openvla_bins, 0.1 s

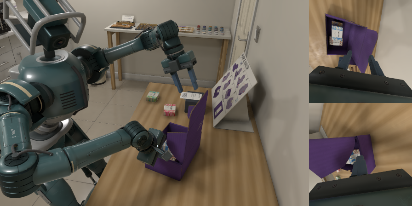R 30 188 868, 41 47 78, -38 87 -32, 0. L 119 -56 874, 36 89 27, 81 -16 -57, 50. Base. Camera 706, 1 -87 -50

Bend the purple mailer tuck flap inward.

128 128 128 128 128 128 1 135 130 125 128 128 128 116 128 128 128
